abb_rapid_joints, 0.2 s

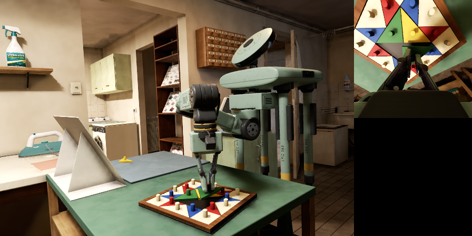R joints 10 111 -93 74 -68 93 7, 751 284 64, 0 0 -100, -83 55 1, 9. Torso joints 580. Base. Camera 1194 773 294, -58 -81 -6, -81 58 -5
MoveAbsJ [10.0,111.4,-93.2,73.6,-68.2,93.0,7.2], vmax, fine, tool0;
g_MoveTo 8.6;
Set_torso [580.3];
Set_base [0.0,0.0,0.0];

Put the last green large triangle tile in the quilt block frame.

MoveAbsJ [10.4,110.6,-93.4,74.8,-68.8,92.1,6.3], vmax, fine, tool0;
g_MoveTo 0.0;
Set_base [0.2,-0.2,0.0];
